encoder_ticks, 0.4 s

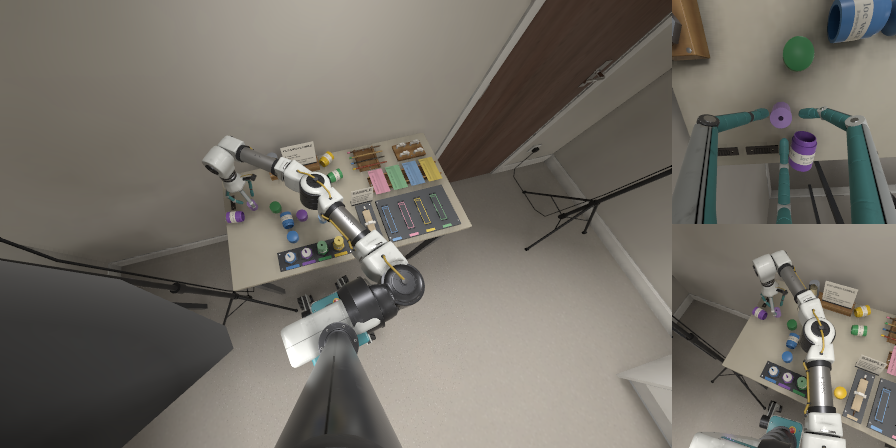R joints 86 -8 -80 33 -102 91 84, 652 140 81, -1 0 -100, -73 68 0, 53, tips 0 -33 200, 28 16 199, -29 17 200. Torso joints 377. Camera 51 -25 1016, 32 -15 -93, -42 -91 0
3024,1958,1137,2429,888,3088,3000,53,0,-33,200,28,16,199,-29,17,200,377

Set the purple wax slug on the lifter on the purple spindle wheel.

3017,1948,1133,2409,881,3071,2999,53,0,-33,200,28,16,199,-28,17,200,377
